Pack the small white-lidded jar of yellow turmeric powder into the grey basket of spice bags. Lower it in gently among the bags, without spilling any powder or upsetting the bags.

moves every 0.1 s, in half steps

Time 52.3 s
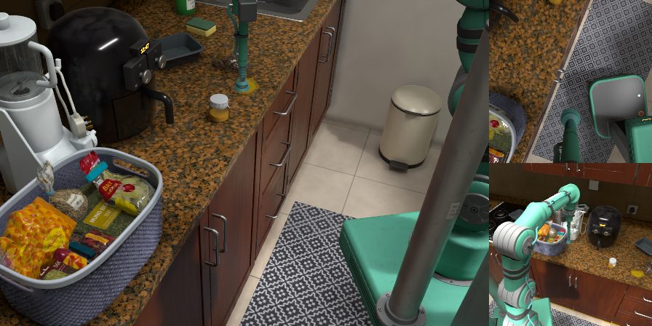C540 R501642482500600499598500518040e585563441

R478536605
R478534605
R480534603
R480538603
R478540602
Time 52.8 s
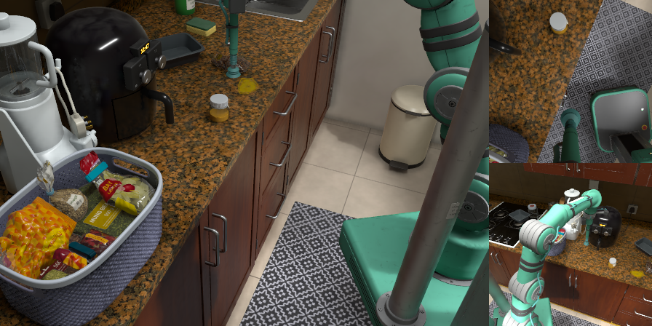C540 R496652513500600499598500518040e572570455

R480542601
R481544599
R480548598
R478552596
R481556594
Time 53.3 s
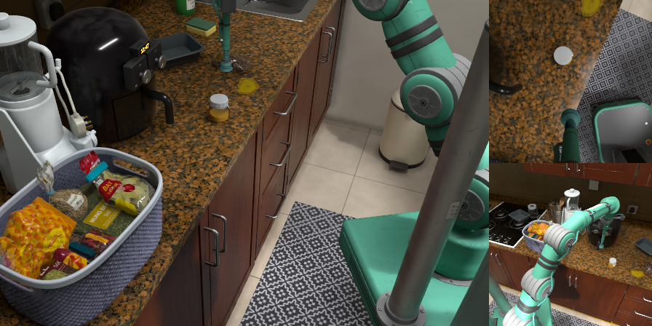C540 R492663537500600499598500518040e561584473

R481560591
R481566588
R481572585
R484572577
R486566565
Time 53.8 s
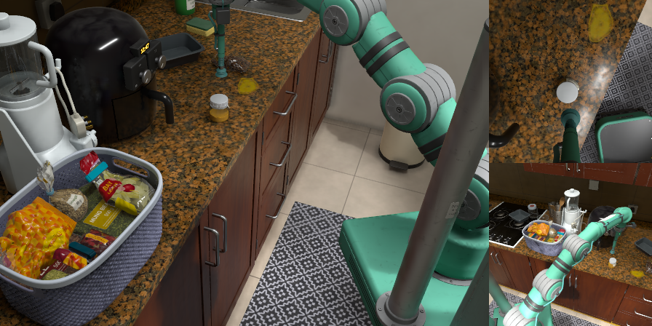C540 R488682561500600499598500518040e552605490

R488552547
R490538530
R493522518
hold
hold
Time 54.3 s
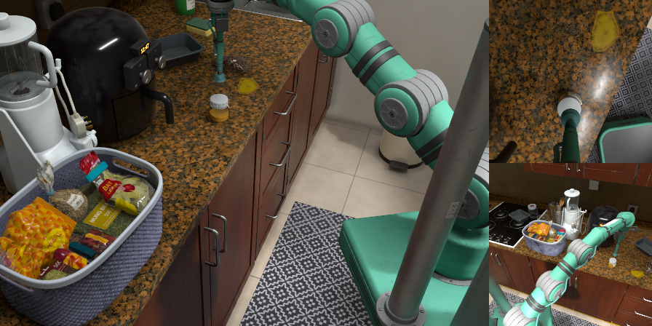C540 R487689567500600500598500518040e549615496

hold
hold
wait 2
R494506506
R492506506
R493506504
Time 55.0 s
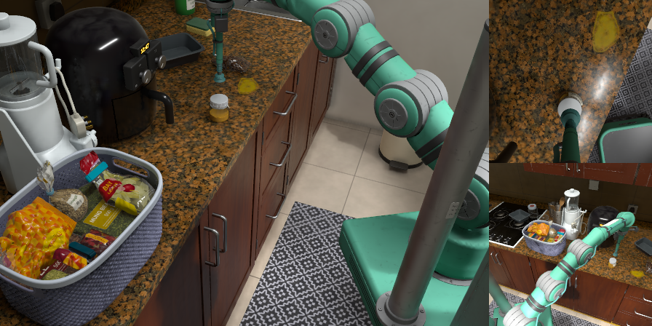C540 R487689567500600500598500518040e549615496

hold
hold
R496516501
R497530500500500500460
R497548497
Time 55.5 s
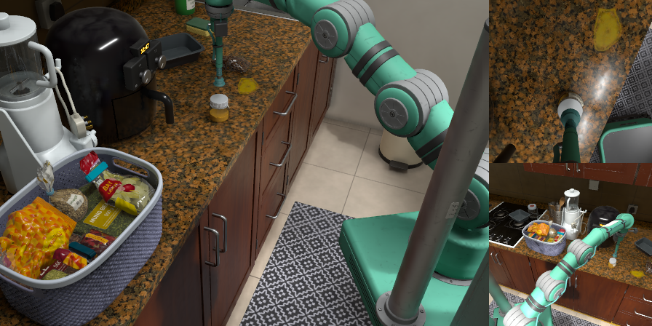C540 R487693566500600500598500518040e549615495

R496558499
R496554501
R496540501
R497528503
R497524503
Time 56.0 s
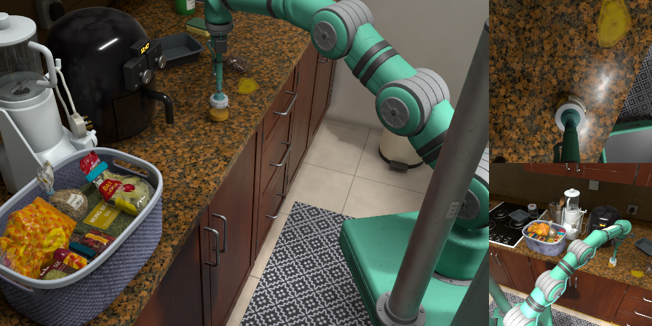C540 R487703566500600500598500518000e549616495

hold
hold
R497508503499500499500
hold
hold
R497498503
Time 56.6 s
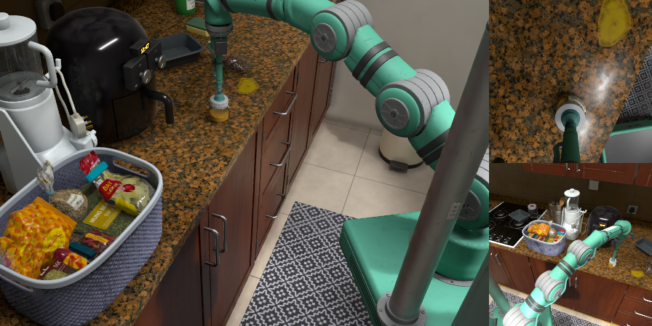C540 R487704566500600500598500518000e548617496

R496488501
R494466500
R493444499
R490434490
R489442483
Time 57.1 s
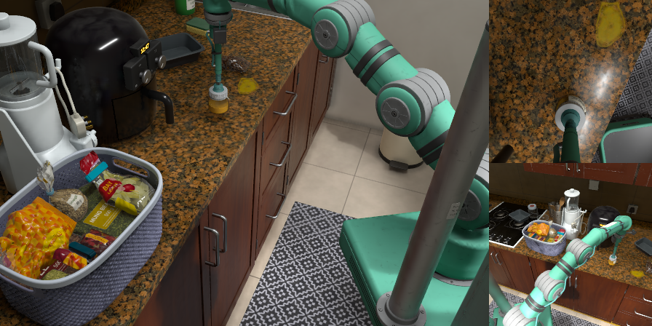C540 R486694564500600500598500518000e549614494

R489456483
R491472489
R494488497
hold
R497502503
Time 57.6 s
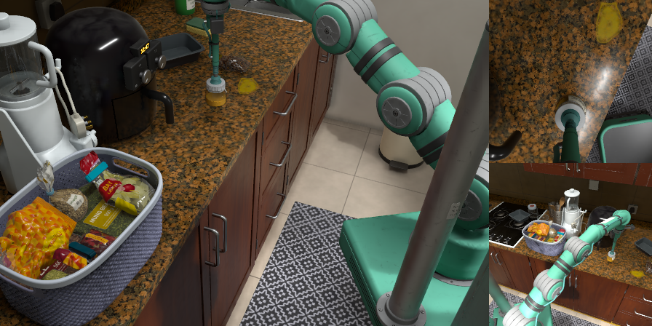C540 R485687561500600500598500518000e549611492

hold
hold
R493496493
R487488479
R480476455499500501500
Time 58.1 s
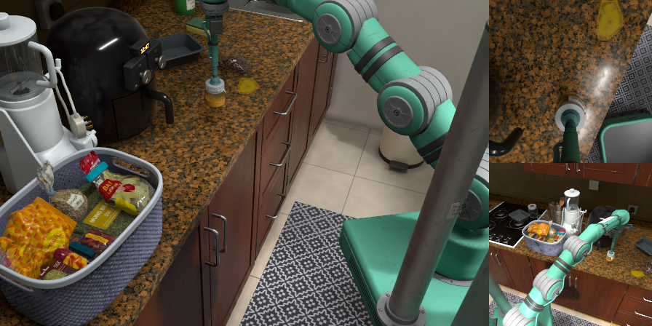C540 R484686558500600500598500518000e549609491

R471468435
R465462418
R462460410
R461456406
R461456406
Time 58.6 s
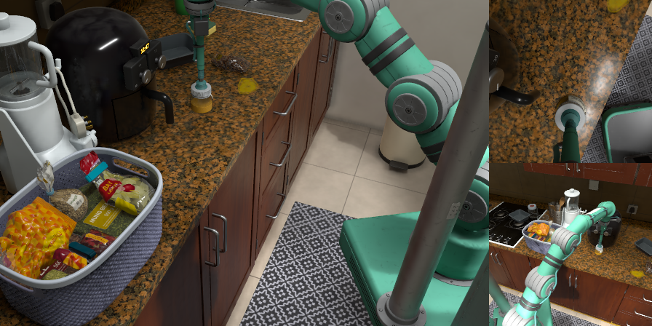C540 R475676536500600500598500518000e549596477

R461456406
R459456407
R459456407
R461458406
R461462406
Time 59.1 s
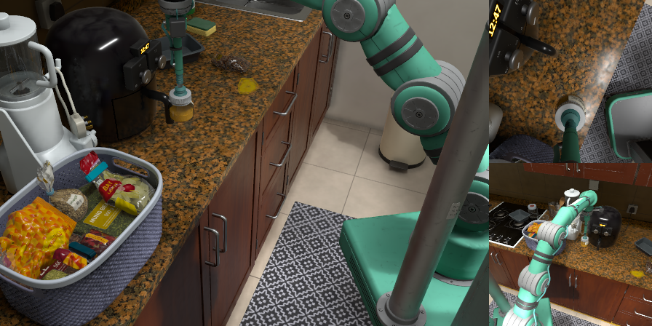C540 R466665512500600500598500518000e547589463

R459466404
R458472400
R459480399
R458488397
R457492399
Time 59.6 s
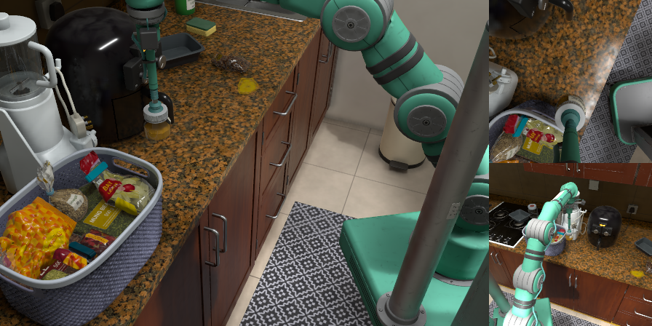C540 R455657481500600500598500518000e544587451

R457498399
R458502400
R459506399
R458506400
R459506407
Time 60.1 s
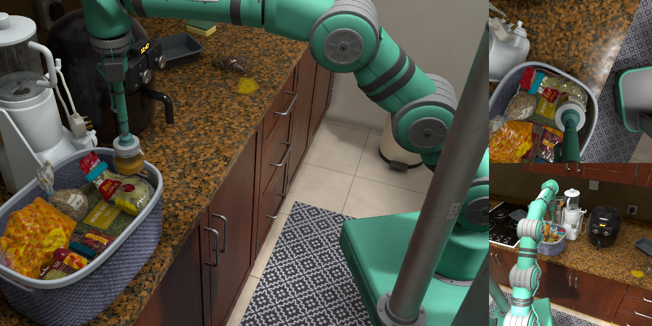C540 R445658456500600500598500518000e537591440

R464504420
R474502444
R483500466
R491498486
hold
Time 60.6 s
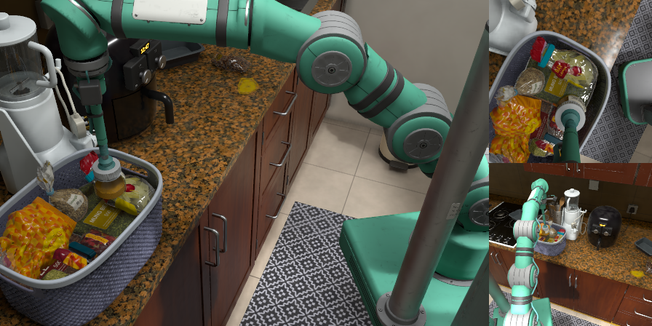C540 R438659439500600500598500518000e532595434

R497502503
hold
hold
hold
R496512501
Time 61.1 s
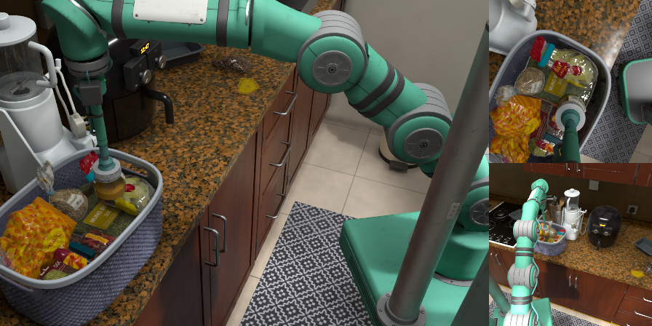C540 R438659439500600499598501518000e532595434

R496528501
R497546503501500499500
R497558503
R496566501
R496566501
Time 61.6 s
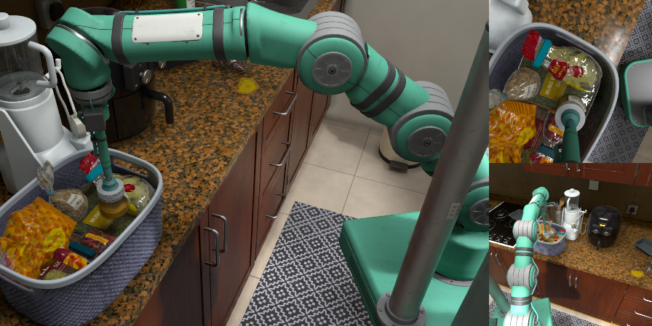C540 R438674439501600500598499518000e532596434

R497560503
R497550503
R496534501
R497524503
R497518503
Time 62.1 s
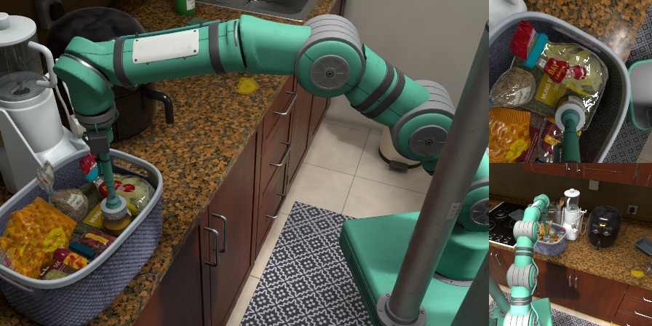C540 R438684439500600500598499518000e531597434

R497514503
R497508500
hold
hold
R499508501499500499530
hold
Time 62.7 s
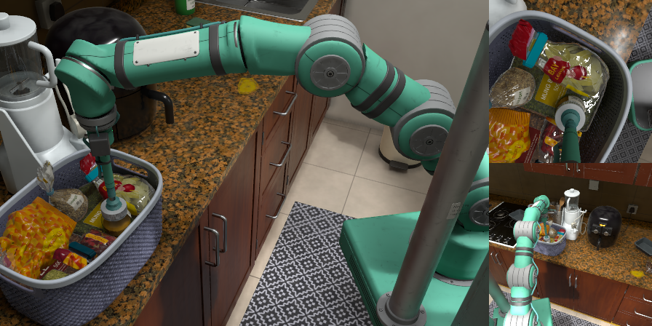C540 R438685439500600500598500518000e531597434

hold
R499504501
R496496501
R497482503
R499472501
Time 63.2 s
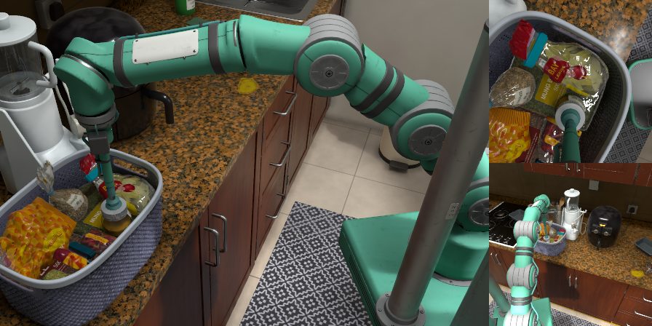C540 R438684439501600500598499518040e532597434

R499456501
R507440501
R521430501
R540426500
R552432498
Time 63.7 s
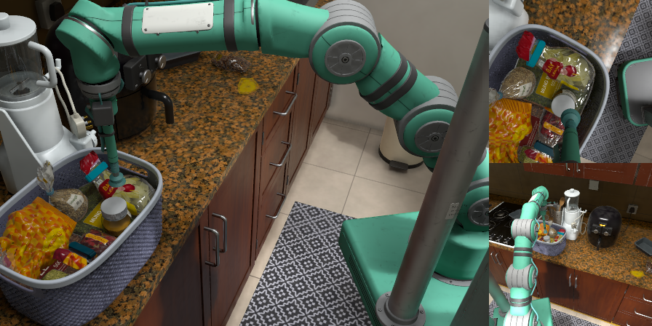C540 R443667439500600500598500518040e538589434

R554446499
R548460500
R534474500
R520486500
R508496500
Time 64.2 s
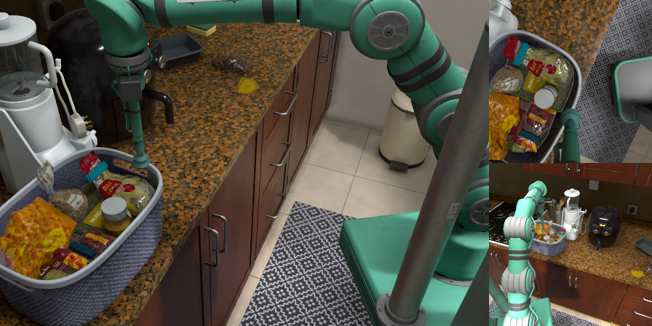C540 R455656438500600500598500518040e550579433

hold
hold
hold
hold
hold
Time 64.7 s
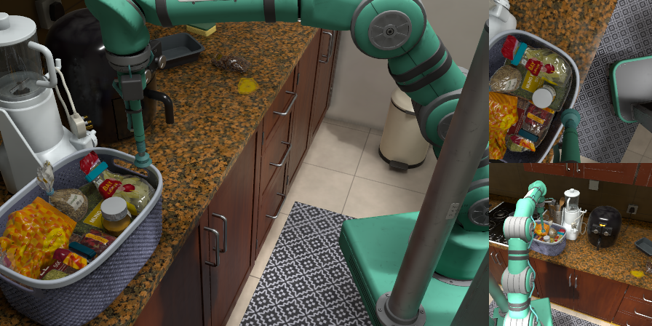C540 R456655438500600500598500518040e550579433

hold
hold
hold
hold
hold
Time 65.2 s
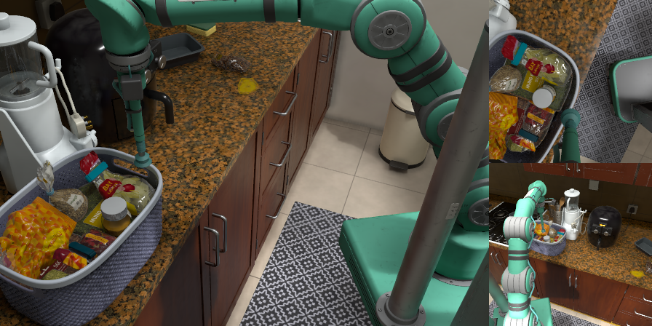C540 R456655438500600500598500518040e550579433

done
